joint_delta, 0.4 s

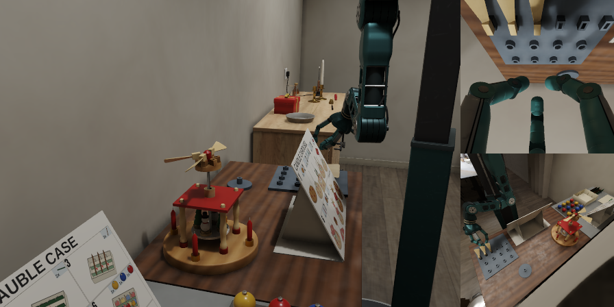R joints 68 -14 124 10 -73 -129, 289 -224 159, 62 15 -77, 17 93 32, 25, tips 0 -21 152, 18 10 153, -18 10 153. Torso joints 770. Base. Camera -150 1357 612, 45 -84 -29, -88 -47 -1

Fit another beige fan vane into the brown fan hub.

R500500498500502500501t500499500i500500500m500500500 T472 B500500500
